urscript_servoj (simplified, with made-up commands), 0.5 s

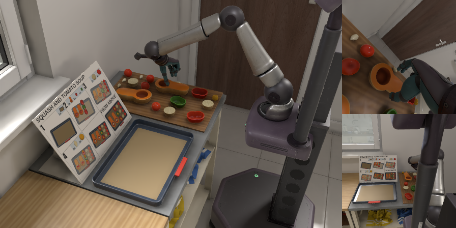R joints 10 43 23 78 -50 88 108, 560 -73 83, -26 0 -97, 1 -100 0, 69, tips 15 5 124, 24 89 126, 6 89 125, -10 40 66, -21 39 60. Torso joints 556. Base. Camera 33 1331 1080, 27 -73 -63, -93 -36 1
servoj([0.1804, 0.7518, 0.4082, 1.3539, -0.8639, 1.5330, 1.8909])
rq_move(72)
set_thumb([0.015, 0.005, 0.124])
set_index([0.024, 0.089, 0.126])
set_middle([0.006, 0.089, 0.125])
set_ring([-0.010, 0.040, 0.066])
set_little([-0.021, 0.039, 0.060])
set_torso([0.556])
set_base([0.000, 0.000, 0.0000])

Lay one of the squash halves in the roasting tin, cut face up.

servoj([0.1677, 0.7915, 0.3825, 1.4248, -0.8786, 1.4538, 1.9642])
set_thumb([0.015, 0.004, 0.124])
set_index([0.024, 0.088, 0.126])
set_middle([0.006, 0.088, 0.125])
set_ring([-0.010, 0.041, 0.066])
set_base([0.000, 0.000, 0.0001])
